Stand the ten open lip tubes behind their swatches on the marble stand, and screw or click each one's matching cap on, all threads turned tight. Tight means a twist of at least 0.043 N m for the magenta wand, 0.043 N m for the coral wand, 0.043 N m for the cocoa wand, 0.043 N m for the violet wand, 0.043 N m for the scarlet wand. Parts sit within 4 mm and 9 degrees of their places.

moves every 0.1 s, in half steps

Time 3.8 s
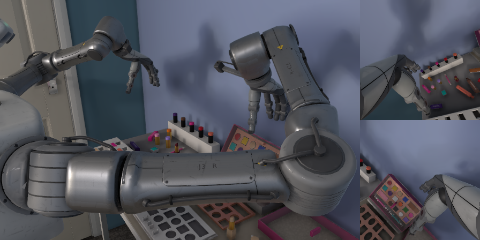C523 R550590448500600500571500571104t509490633i525612635m507613635r489613631e543567348 L461587524500600500429500429104t509510633i525388635m507387635r489387631e365571534

R498498500 L498498500
R498494500 L498494500
R498486498e501490504 L498486498e502490498
R498474498e500476502 L498474498e504476501
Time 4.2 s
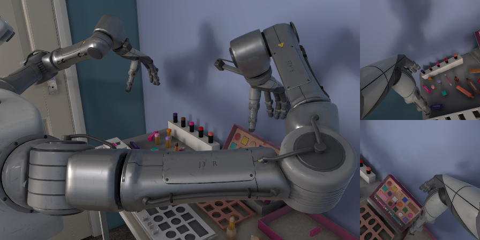C523 R550588448500600500571500571104t509490633i525612635m507613635r489613631e543566348 L461585524500600500429500429104t509510633i525388635m507387635r489387631e365569534

R496462497e501468504 L496462497e504468501
R496452499e501462506 L496452499e504462501
R498446500e501454506 L498446500e504454499
R498458500e501462504 L498458498e504462501
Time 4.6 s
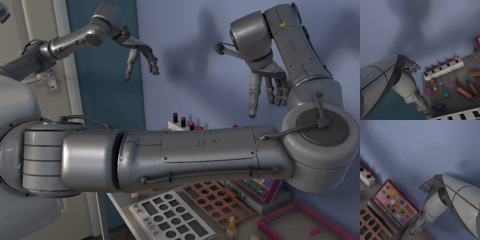C523 R550578448500600500571500571104t509490633i525612635m507613635r489613631e543557348 L461575524500600500429500429104t509510633i525388635m507387635r489387631e365560534

R498460498e501464504 L498460498e504464501
R498454500e501460504 L498454500e504460501
R498454498e501458504 L498454500e502458500
R496452497e501458504 L498454498e502458500
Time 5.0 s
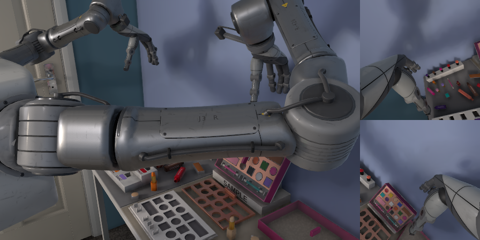C523 R550570448500600500571500571104t509490633i525612635m507613635r489613631e543548348 L461566524500600500429500429104t509510633i525388635m507387635r489387631e365551534

R496454499e501458504 L498456498e502458500
R498454500e501458504 L498454498e502458500
R498454500e501458504 L496454499e502458500
R498454498e501456504 L496454499e502458500
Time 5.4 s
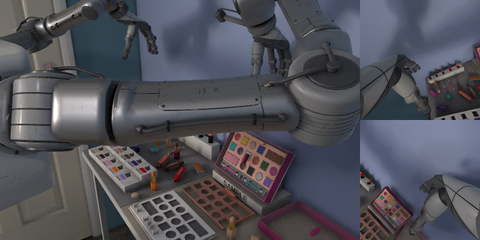C523 R550559448500600500571500571104t509490633i525612635m507613635r489613631e543538348 L461555524500600500429500429104t509510633i525388635m507387635r489387631e365541534

R498454498e501456504 L498454500e504458501
R498454500e501458504 L498454498e504458501
R496462499e501462504 L498462498e502462500
R496472499e501470504 L498472498e500472500
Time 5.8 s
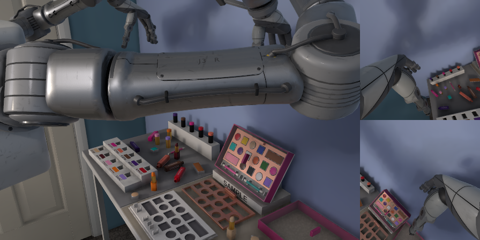C523 R550551448500600500571500571104t509490633i525612635m507613635r489613631e543528348 L461547524500600500429500429104t509510633i525388635m507387635r489387631e365532534

R498484498 L496486499e500486500
hold
hold
hold
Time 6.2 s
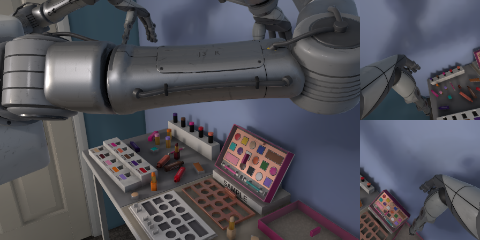C523 R550549448500600500571500571104t509490633i525612635m507613635r489613631e543526348 L461546524500600500429500429104t509510633i525388635m507387635r489387631e365530534

L498496498
hold
Li499500500m500502500
Li497500500m499521498r499511501
R498498500 Li494500500m498547484r499545493
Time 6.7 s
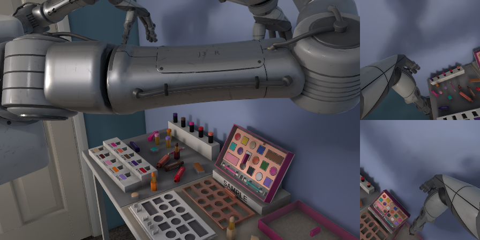C523 R550549448500600500571500571104t509490633i525612635m507613635r489613631e543526348 L461546524500600500429500429100t509510633i523387635m506400635r488393632e365529534

Li493500500m500559458r500564468
Lm501543453r501555443
Li497500500m502519466r502526449
hold
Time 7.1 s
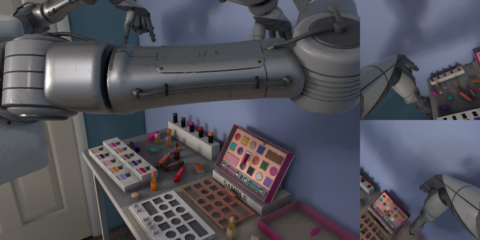C523 R550549448500600500571500571104t509490633i525612635m507613635r489613631e543526348 L461546524500600500429500429074t509510633i517389635m506452588r489457581e365529534

Lm500501493r500500492
Lt500498501i499503501m500500495r500500497
L502498490502506500500t501494501i500507501m500500496
L511498478505514503500t501491501i500510501
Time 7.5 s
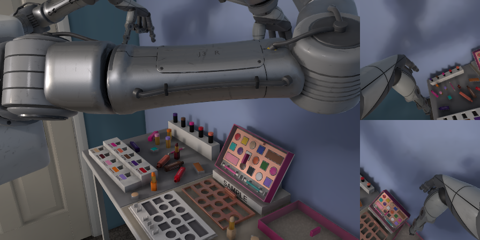C523 R550549448500600500571500571104t509490633i525612635m507613635r489613631e543526348 L462546523499600501427500432068t509507634i516393636m506453581r489456572e365529534

L526500454511528508500t501490500i500510500
L541506429518544514500i500510500
L553516409525556515500i500510500
L559528400528562514500t500498498i500511500
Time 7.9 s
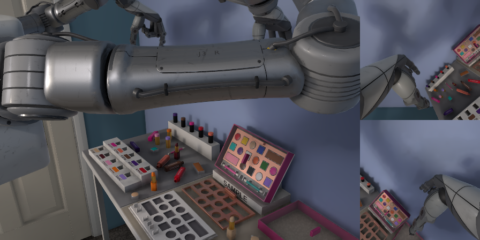C523 R550549448500600500571500571104t509490633i525612635m507613635r489613631e543526348 L470548511493599515411500455053t511498634i516405636m507453580r489456571e378529534

L555546399529562510500t501495500i500511500
L550564406527560506500t501491500i500511500
L541584417524554501500t502489500i500511500
L535600430521546498500t502489500i500505500
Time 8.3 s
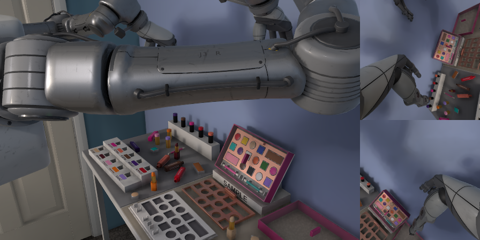C523 R551549448500600500571500571104t509490633i525612635m507613635r489613631e543526348 L483564489501592539400500503036t512488634i516420636m507453580r489456571e393536530

L528612442517538497500t502489500i500505500
L522618453513530497500t502491501i500503500e514580482
L515624464511524496500t501492500
L512628472509520498500t500497500i501508499m500500499
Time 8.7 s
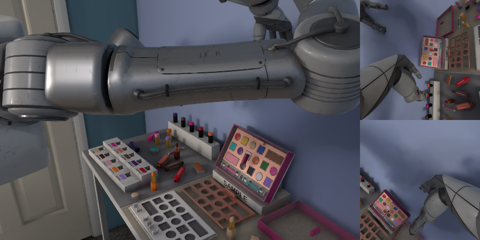C523 R551549448500600500571500571104t509490633i525612635m507613635r489613631e543526348 L488586481511587547403500522024t514478634i516423636m507453580r489456571e398553526

L508628479505514497500t501479495i503525493m500500497r500500497
L505630485503510496500t500499500i499500500m500500501r501500500e480584478
L502632488503508496500t500501500i499493501m500500501r500500501
L499630494502506498500
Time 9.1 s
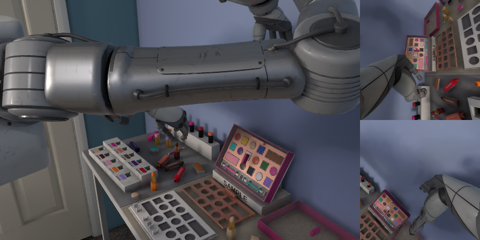C523 R551549448500600500571500571104t509490633i525612635m507613635r489613631e543526348 L491617476516585550405500532017t515473634i517427635m507453580r489456571e395571520

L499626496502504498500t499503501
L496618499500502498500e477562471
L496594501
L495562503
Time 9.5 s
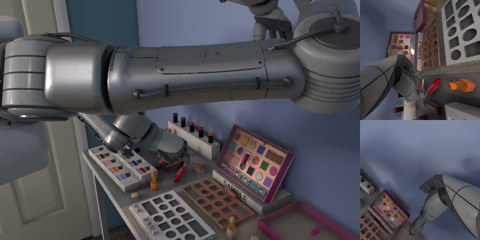C523 R551549448500600500571500571104t509490633i525612635m507613635r489613631e543526348 L491640475518585550406500533020t514475634i517424635m507453580r489456572e391585514

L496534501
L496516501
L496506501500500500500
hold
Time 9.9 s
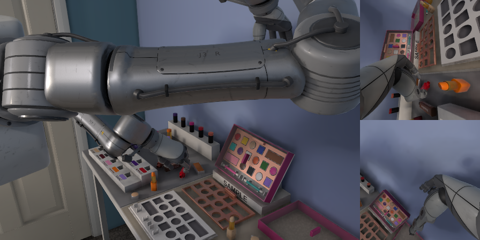C523 R551549448500600500571500571104t509490633i525612635m507613635r489613631e543526348 L491643475518585550406500533020t514475634i517424635m507453580r489456572e390588513

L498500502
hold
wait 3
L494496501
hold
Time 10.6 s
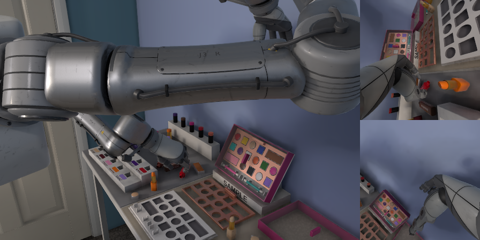C523 R551549448500600500571500571104t509490633i525612635m507613635r489613631e543526348 L491643476518585550406500533020t514475634i517424635m507453580r489456572e390587513

hold
L498500500500502500500t500498500
L500516498500508500500t501495500i500503500
L502530498500512500500t501494500i499504500
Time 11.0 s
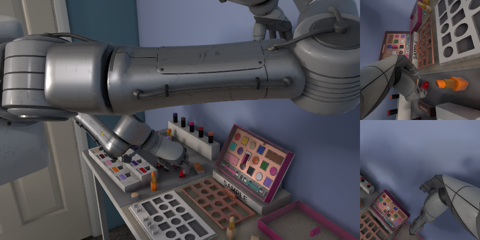C523 R551549448500600500571500571104t509490633i525612635m507613635r489613631e543526348 L491645476519585550407500536018t515473634i517425635m507453580r489456572e389588513

L502532498t501494500
L500526500500504498500t501495500i500504500
L498514500i500505500
L498506500t501496500
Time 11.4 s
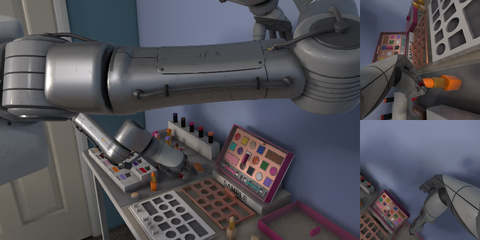C523 R551549448500600500571500571104t509490633i525612635m507613635r489613631e543526348 L492651475521585549408500540008t516466634i516430635m507453580r489456572e388590511

L498500500t500496500i500505500
Lt501496500i501505500
Lt501496500i501505500
L498496500t501496500i501505500
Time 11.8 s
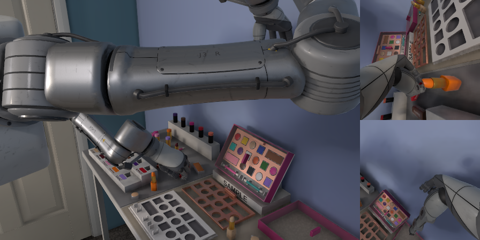C523 R551549448500600500571500571104t509490633i525612635m507613635r489613631e543526348 L492651475521585549408500540001t517461634i517436636m507453580r489456572e388590511

L498482500t500496500i500505500
L496462501498498502500t501496500i500505500e509474516
L491430502489492504500t500496500i500505500e511454529
L487406505478484508500t501496500i501505500
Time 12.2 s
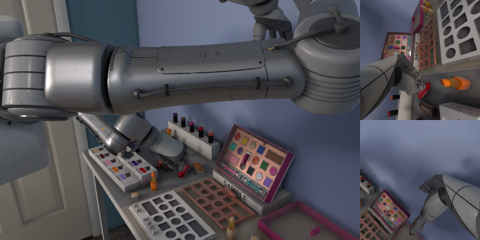C523 R551549448500600500571500571104t509490633i525612635m507613635r489613631e543526348 L491640476518588545407501536000t517457634i517441636m507453580r489456572e389585515

L475410511456472514500t500496499i501505499r500500499
L464430517436460515500t501487496i502514495m500500497r500500497
L457452520426452513500t502479492i504522491
L455470521423450507500t502478491i504522490m500500496r500500497e421496519
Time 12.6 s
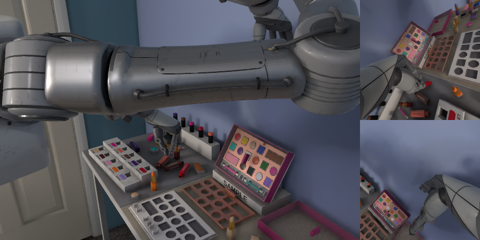C523 R551549448500600500571500571104t509490633i525612635m507613635r489613631e543526348 L483627478501600502400501505000t518455634i518444636m507453577r489456569e381577521

L453486521423450499500t502482493i504518492m500500497r500500497
L449494520422450492500t502492497i502509497m500500497r500500497
L447500520424452484500t501497498i501503499m500500497r500500497
L447504518429452477500t501498498i501503499m500500497r500499497
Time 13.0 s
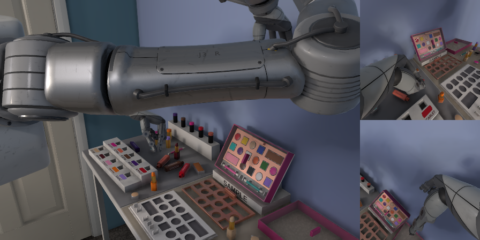C523 R550549448500600500571500571104t509490633i525612635m507613635r489613631e543526348 L474626480513588454404500473000t518455634i518444636m507453574r489456566e357583520

L448508514436454473500i501503499m500500497
L453512511442460472500m500499499r500499499
L466512505460470478500
L479510502477482485500m500500501r500500501
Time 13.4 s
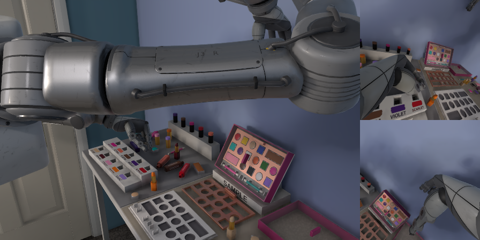C523 R550549448500600500571500571104t509490633i525612635m507613635r489613631e543526348 L466626482546556431417500444000t517456634i519444636m507452572r489455564e334596505

L492508498489490492500m500500501
L498508498
Lm500500501
hold
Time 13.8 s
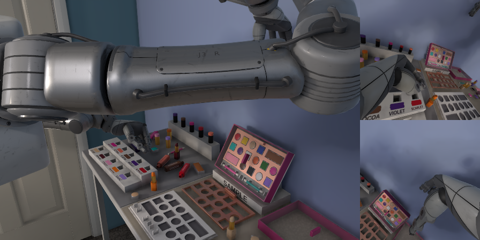C523 R550549448500600500571500571104t509490633i525612635m507613635r489613631e543526348 L465627482549553431418500442000t517456634i519444636m507453573r489455565e331599501

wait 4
L498498498
hold
hold
L506498499507506504500t500497499i500502499
L516496499518514512500t499503500i499496500m500500502r500500502
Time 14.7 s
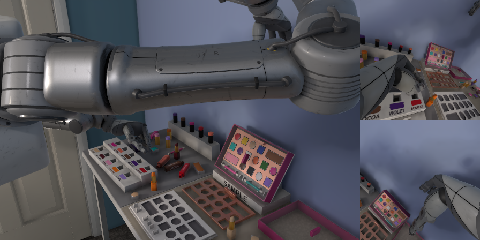C523 R550549448500600500571500571104t509490633i525612635m507613635r489613631e543526348 L466628481547555431417500444000t517456634i519443636m507453573r489455565e332598502

L533492499536526522500t498513500i498486501m500500505r500501505
L546492497554538527500t497520500i498479500m500500506r500501506
L556492495568546528500m500501504
L558494494578550526500m500500502
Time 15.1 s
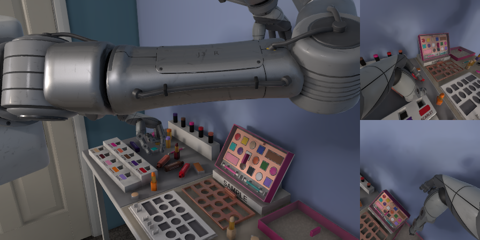C523 R550549448500600500571500571104t509490633i525612635m507613635r489613631e543526348 L474628481519584449406501467018t515473634i517425636m507453579r489456571e354586518

L557496491582550519500m500500501
L555500489584550511500t500500501
L551510488583550503500e615470499
L549522488583550494500t500499500e595488487
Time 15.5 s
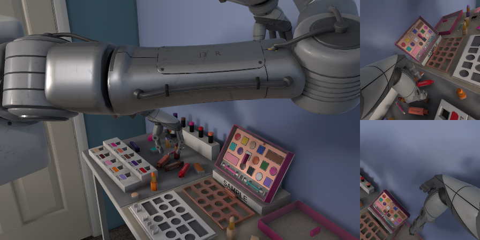C523 R551549448500600500571500571104t509490633i525612635m507613635r489613631e543526348 L486630482501600506400501506023t514476634i516422636m507453580r489456571e381576522

L543540488576546489500t500499500
L535554491564540485500
L520552494539526488500
L505544497516512493500
